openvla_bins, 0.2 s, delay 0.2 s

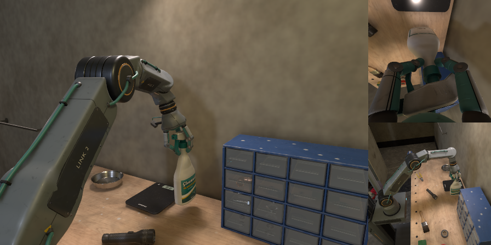R -3 98 891, 33 92 23, 83 -39 40, 23, tips 0 -21 146, 17 10 146, -15 9 146. Camera 1411, -1 -98 -20

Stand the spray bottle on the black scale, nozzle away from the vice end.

120 124 131 127 110 125 15 128 128 128 128 128 128 128 128 128
